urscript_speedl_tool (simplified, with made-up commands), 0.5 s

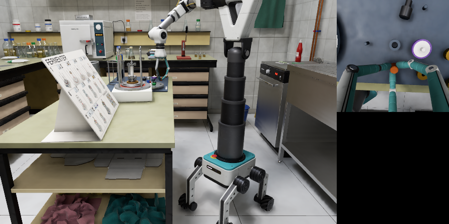R -55 312 1749, 0 100 0, 46 0 89, 11, tips 0 -10 198, 12 7 199, -10 5 199. Base. Camera 1157, 0 30 95, 100 0 0

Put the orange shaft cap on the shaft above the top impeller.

speedl(in_tool([0.000, -0.004, 0.000, 0.00, 0.00, 0.00]), a=5)
rq_move(254)
set_thumb([0.000, 0.000, 0.000])
set_index([0.000, 0.000, 0.000])
set_middle([0.000, 0.000, 0.000])
set_base([0.000, 0.000, 0.000])
